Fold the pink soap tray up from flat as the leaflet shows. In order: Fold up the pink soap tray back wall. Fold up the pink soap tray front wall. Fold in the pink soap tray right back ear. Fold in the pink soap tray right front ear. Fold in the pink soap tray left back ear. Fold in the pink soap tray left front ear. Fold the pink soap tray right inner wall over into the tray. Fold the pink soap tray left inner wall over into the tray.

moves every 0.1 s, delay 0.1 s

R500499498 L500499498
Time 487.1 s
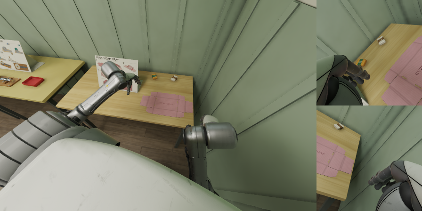C554 R552628304500600500547500588104t509490633i525612635m507613635r489613631e546644227 L456634385500600500453500412104t509510633i525388635m506387635r489387631e388615303

R500502498 L500501499
R501509499e500509501 L501508499e501509501
R501518499e500518501 L501517498e501518501
R501524499e500524499 L501524498e501524500
R500525499e500523497 L500525499e501524499
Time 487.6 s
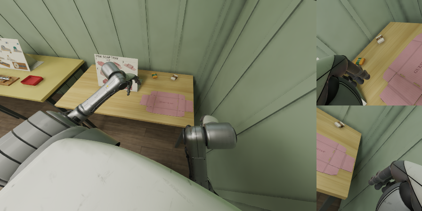C554 R552629304500600500547500588104t509490633i525612635m507613635r489613631e546644227 L456634385500600499453500412104t509510633i525388635m506387635r489387631e388616303

R500525498e500523497 L500524499e501523499
R500522498e500522500 L500521498e500522500
R501517498e500521505 L501516498e500520503
R501508499e500515509 L501508499e500514504
hold
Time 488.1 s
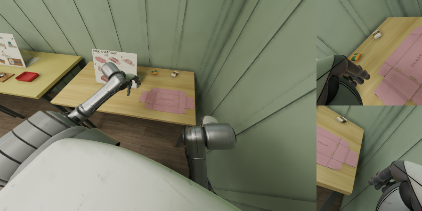C554 R552628304500600500547500588104t509490633i525612635m507613635r489613631e546644227 L456634385500600500453500412104t509510633i525388635m506387635r489387631e388616303

R500499499
L500499498
hold
hold
B500504503
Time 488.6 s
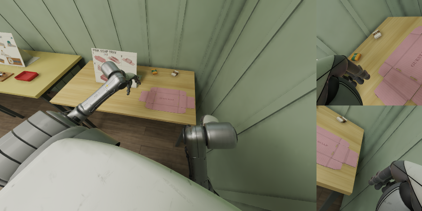C554 R552628304500600500547500588104t509490633i525612635m507613635r489613631e546644228 L456633385500600500453500412104t509510633i525388635m506387635r489387631e388615303

B499513511
B497524520
B496535529
B495544537
B493552543
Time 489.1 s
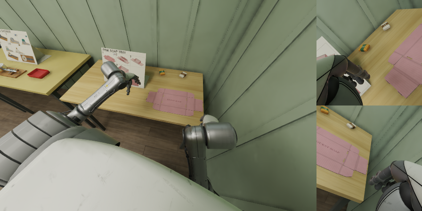C554 R551628304500600500547500589104t509490633i525612635m507613635r489613631e545644228 L455633385500600500453500411104t509510633i525388635m506387635r489387631e387615304

B492557548
B492561551
B491563553
B491563552
B492559550
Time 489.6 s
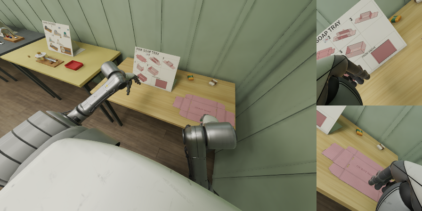C554 R552628303500600499547500588104t509490633i525612635m507613635r489613631e546644227 L456634385500600499453500412104t509510633i525388635m506387635r489387631e388615303

B493554546
B494547540
B495539532
B497529524
B498518515
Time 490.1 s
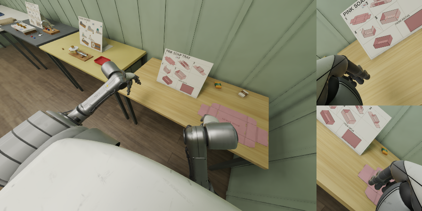C554 R553628303500600500547500588104t509490633i525612635m507613635r489613631e547644227 L457634385501600499453500412104t509510633i525388635m506387635r489387631e390616303

hold
hold
hold
hold
hold
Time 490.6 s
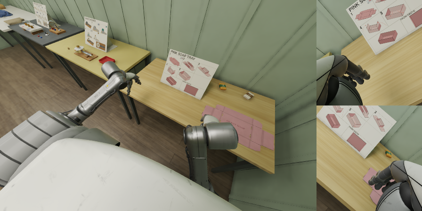C554 R552628304500600500547500588104t509490633i525612635m507613635r489613631e545644228 L456633385500600500453500412104t509510633i525388635m506387635r489387631e388616304

hold
hold
hold
hold
B506499500
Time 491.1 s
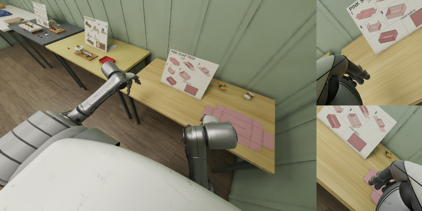C554 R552628304500600500547500588104t509490633i525612635m507613635r489613631e546644228 L456633385500600500453500412104t509510633i525388635m506387635r489387631e388615303

B518497500
B530495500
L503501503 B534494500
B529495500
B516497500
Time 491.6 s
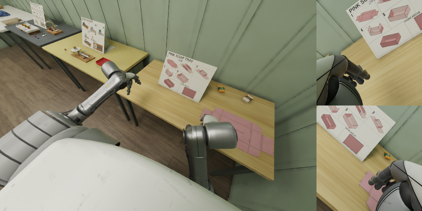C554 R552628303500600499547501588104t509490633i525612635m507613635r489613631e545644226 L456634385500600499453499412104t509510633i525388635m506387635r489387631e387615302

hold
hold
hold
hold
R504502504
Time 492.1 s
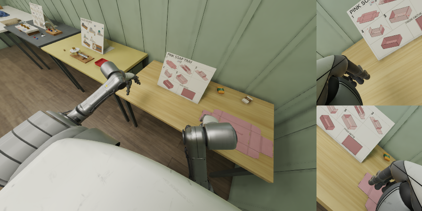C554 R552627304500600500547500588104t509490633i525612635m507613635r489613631e546644229 L456633386500600500453500412104t509510633i525388635m506387635r489387631e389616304

hold
hold
hold
hold
hold
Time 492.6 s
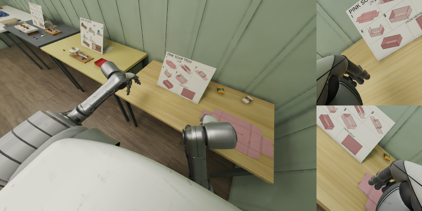C554 R552628304500600500547500588104t509490633i525612635m507613635r489613631e546644228 L456633385500600500453500412104t509510633i525388635m506387635r489387631e388615304

Lm500501500
Li498500500m499513501r500507501
Li495500500m499546486r499535497
Li493500500m499557464r500565471
Li494500500m501548451r500558448
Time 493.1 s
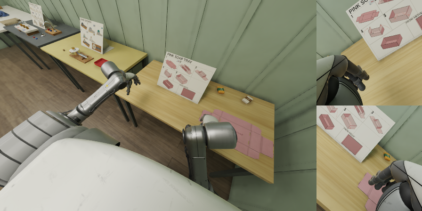C554 R552628304500600500547500588104t509490633i525612635m507613635r489613631e546644228 L456633385500600500453500412084t509510633i520388635m506432622r487425627e388615303

Li496500500m501522463r503532446
Lm501506483r501507467
Lm501502492
Lm500500495
Rm500499500 Lm500500496
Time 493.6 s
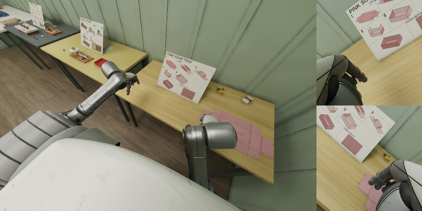C554 R552628304500600500547500588104t509490633i525612635m507613635r489613631e546644228 L456633385500600500453500412072t509510633i516390635m507453582r489457572e388615303

Ri498500500m499487501r500493501
Ri495500500m498454486r499465497
Ri493500499m499442464r500435471
Ri494500499m501452451r500442448
Rm502478463r503469446
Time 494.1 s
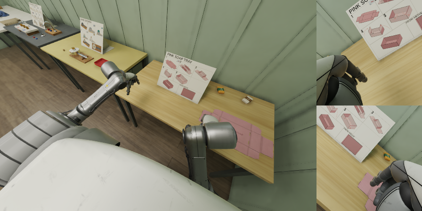C554 R552628304500600500547500588077t509490633i518612634m505553602r488550605e546644228 L456633385500600500453500412073t509510633i516390635m507453581r489457572e388615303

Rm501494483r501493467
Ri499500500m501498493
Rm500500495
Rr500500499
hold
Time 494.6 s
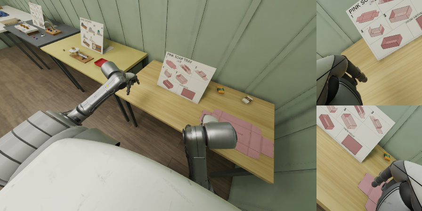C554 R552628304500600500547500588074t509490633i516612634m507547581r489543572e546644228 L456633385500600500453500412073t509510633i516390635m507453581r489457572e388615303

R502499499t500503501i500495502m500500499 L502499498
R517502504501498500500t501506501i500490502e525501502 L515500494500506500500
R537504510502496500500t501509501i500488501e543501501 L532502488500514500500
R551506514502495500500t502511500i500488500e546499499 L543504485500518501500
R554506516502495500500t502509499i500491498e545497497 L546504484500519501500
R553506516503495499500t502509499i500491495e561492492 L545504483500519500500
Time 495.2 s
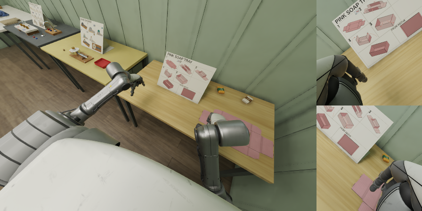C554 R566630308500600501542499591055t510501634i516597636m507547580r489543571e563644227 L468635381499600500438499422073t509510633i516390635m507453581r489457572e392616308

R552505515503494499500t502509496i500491492e568488488 L543504483500519499500
R553505515503494499500t502510493i500491490e557487488 L544504483500519499500
R553506515503495500500t502510490i500490493 L545505483500519500500
R553506515503495500500t503510492i501490496 L544506484499519500500
R553507515503495499500t502510495i500496499 L543506484499519500500
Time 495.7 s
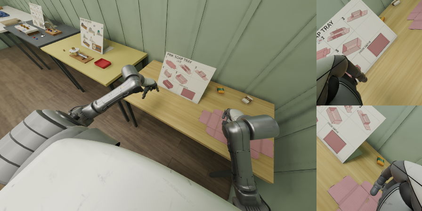C554 R592633317500600504533496594031t514517625i516581624m507547580r489543571e588638223 L491638373498600500415499447073t509510633i516390635m507453581r489457572e402617317

R554507515504495499500i500497499 L543507483500519500500
R554507514504495499500t501505500i500497500 L543508482500519499500
R553507513503495499500t499496504i501495499m500500499r500500499 L542511482500519499500e529505514
R553508513503495499500t498492502i500499500m500501500r501500500 L541513482500519500500e531505513
R553509513503495499500t499496499i500499500m500501500 L540516482500519500500
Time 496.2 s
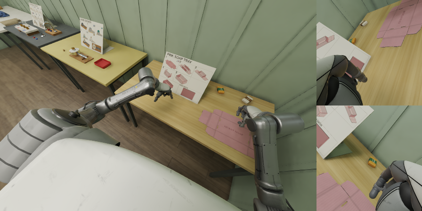C554 R619637325501600507523493597022t515523624i517574623m507547580r489543571e602631221 L512643364498600500402498479073t509510633i516390635m507453581r489457572e415618325

R554510512503495499500t501501497i500501500m500500501 L538518482499519500500
R553512510503494499500 L535522481499519499500
R552513509503494499500t501504499r499500500 L533525480500519499500
R552516505503495499500t500504499i500497499m500500499 L531528480500519500500
R551520502503495499500t501511498i502489497m500500497r499501497 L529530481500519500500
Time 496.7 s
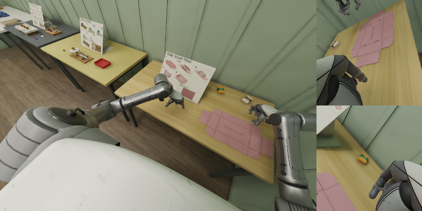C554 R646644330500599511513489599022t515523622i517575623m507547581r489543571e614622223 L531655354497600501401497513073t509510633i516390635m507453581r489457572e430620329

R548525496503495499500t500501500i500500501m500500499r500501500 L528531481500519500500
R545529491503495499500t500501501m500500501r500500501 L527530481500518499500
R540533486503495499500 L518520486500513499500
R537536482503495499500 L507508494
R534538479503495499500
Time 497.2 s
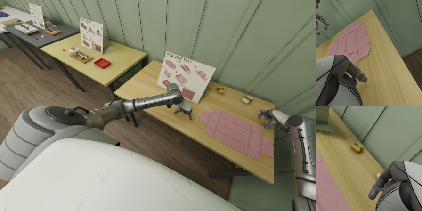C554 R668659327499599515503485599018t516527622i518574624m507547580r489543572e620616223 L543668346497600501409497541073t509510633i516390635m507453581r489457572e440620330

R531536479502495499500
R520525485502497499500
R508510493
hold
hold
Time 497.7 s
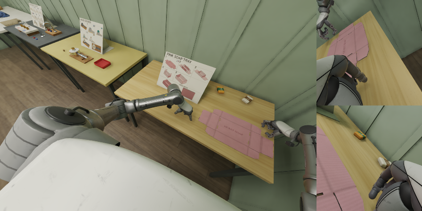C554 R679672320499598518498482598018t516527622i518575624m507547580r489543572e622613225 L543668346498600501409497540073t509510633i516390635m507453581r489457572e440621330

hold
hold
hold
R498498499 L498498499
hold
hold
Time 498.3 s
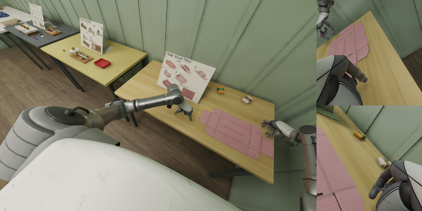C554 R679672320499598518498482598018t516527622i518575624m507547580r489543572e622613225 L543668346498600501409497540073t509510633i516390635m507453581r489457572e440620330

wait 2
R499499500
R499501500
R499503499
R499504499
R499505499
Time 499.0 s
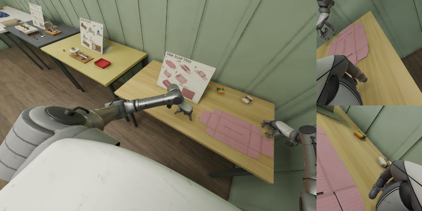C554 R680673320499598518498482598018t516527622i518575624m507547580r489543572e622613226 L543668346498600501409497540073t509510633i516390635m507453581r489457572e440620330

R499505499499500499500
R498504499
R498504499
R499505499
R499504499
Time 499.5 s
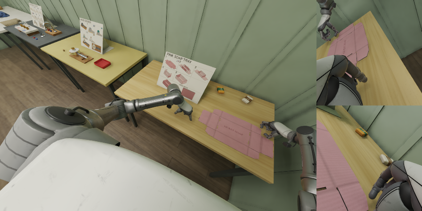C554 R680676320500599517498483599018t516527622i518575624m507547580r489543572e622613227 L543668346498600501409497540073t509510633i516390635m507453581r489457572e440620330

R499504500
R499504500
R499504500
R499504499
R498505498
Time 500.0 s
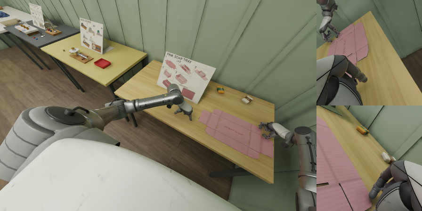C554 R680679320500599517498483598018t516527622i518575624m507547580r489543572e621613229 L543668346498600501409497540073t509510633i516390635m507453581r489457572e440620330

R498507499
R499499500t500498501
hold
hold
Rt500498501
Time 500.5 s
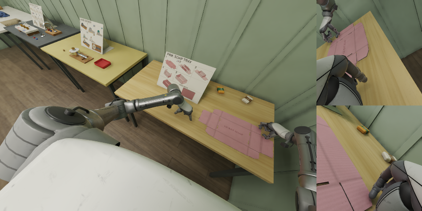C554 R680679320500599517498483599018t516527622i518575624m507547580r489543572e621613229 L543668346498600501409497540073t509510633i516390635m507453581r489457572e440620330

hold
hold
R493500498
R488500499
R480500500
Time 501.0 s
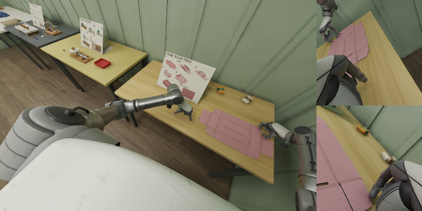C554 R679679320500599517498483599018t516527622i518575624m507547580r489543572e620614227 L543668346498600501409497540073t509510633i516390635m507453581r489457572e440620330

R475501503t500498502
R472501504
R471501504t500499501
R471502504
R471502504
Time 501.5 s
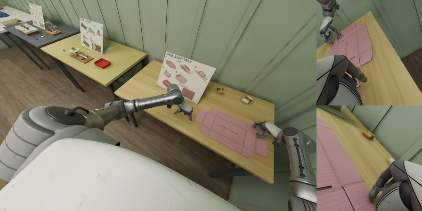C554 R667679322500599517498483599019t516526623i518575624m507547580r489543572e615621221 L543668346498600501409497540073t509510633i516390635m507453581r489457572e440621330

R471501504
R471501504
R471501504
R471501504
R471501504
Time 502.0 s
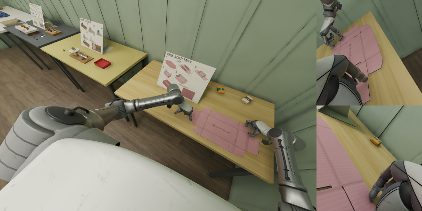C554 R654679324500599517498483599019t516526622i518575624m507547580r489543572e609626218 L543668346498600501409497540073t509510633i516390635m507453581r489457572e440620330

R473501503
R482501502
R492501500
Rt500500501
hold
